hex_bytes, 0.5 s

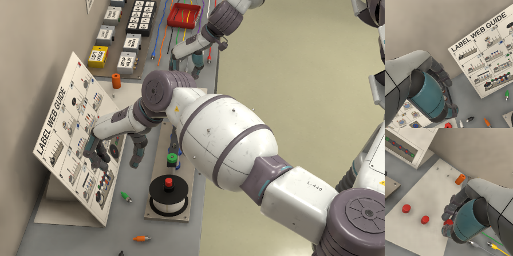R 6 1160 1536, 1 100 -1, -100 1 9, 9, tips 22 42 153, 33 70 154, 9 72 154. L -142 923 916, 0 100 0, 100 0 -8, 44, tips 21 -26 153, 30 -90 155, 6 -90 154. Base. Camera 2088, 1 67 74, 100 -2 0

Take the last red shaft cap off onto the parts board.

8008009CC800800800FFF7FF7F580980B80D80A7FB7ED7FA800800800800800800A25800800800800800800800800800800800800
